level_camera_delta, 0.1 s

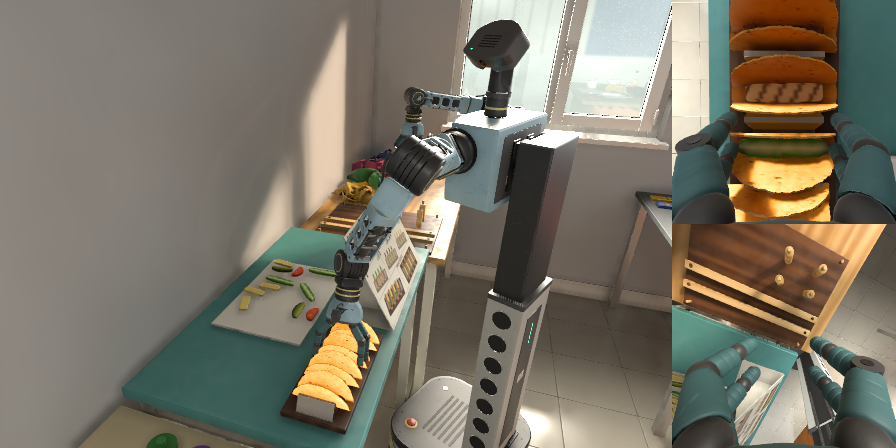R 288 481 1675, 0 100 0, 100 0 8, 53, tips 19 -35 131, 19 35 131, -19 35 131, -19 -35 131. L 17 739 864, -11 94 -32, -94 0 33, 97, tips 19 57 132, 19 -57 132, -19 -60 131, -19 59 131. Base. Camera 1629, 0 42 91, 100 -1 0

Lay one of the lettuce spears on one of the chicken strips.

R500500500500500500501t500500500i500500500m500500500r500500500 L500500500500500500510t500506500i500494500m500498501r500502501 B500500500
